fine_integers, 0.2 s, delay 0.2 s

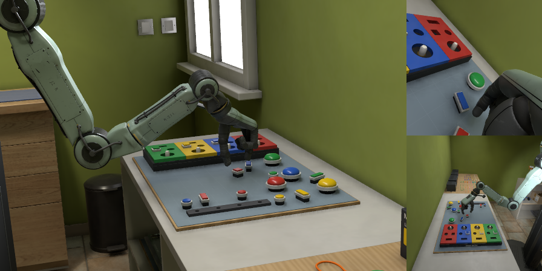R 614 171 69, 0 0 -100, 76 65 0, 34, tips 19 19 149, 20 93 150, 8 52 90, -13 48 80. Base. Camera 678 -1611 572, -9 97 -24, 100 8 -5
61385,17150,6902,-13214,-28468,45,3396,1930,1947,14890,1973,9272,14987,803,5234,8952,-1326,4842,7965,0,0,0

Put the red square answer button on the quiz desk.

61426,17166,4433,-13128,-28511,39,2368,1939,2645,14892,1976,8599,14989,810,5201,8905,-1328,4841,7976,-2,-1,3
